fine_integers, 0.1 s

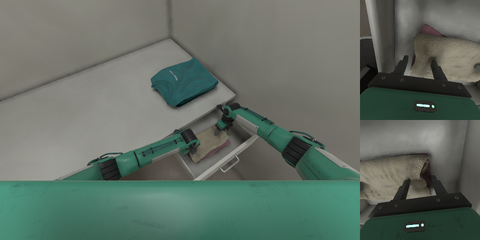R 594 -256 696, -9 12 -99, 56 -81 -14, 62. L 461 -62 700, 7 -11 -99, 57 -81 13, 62. Base. Head 0 57. Camera 125 -2 1567, 54 0 -84, 0 -100 0
59436,-25632,69587,-28681,-8953,724,6188,46133,-6248,70027,28768,9018,569,6245,0,0,0,-9,9982

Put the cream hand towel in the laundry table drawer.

59609,-25870,69656,-28960,-9038,608,6188,45927,-6038,70137,28952,9074,488,6245,-2,1,-4,-9,9955
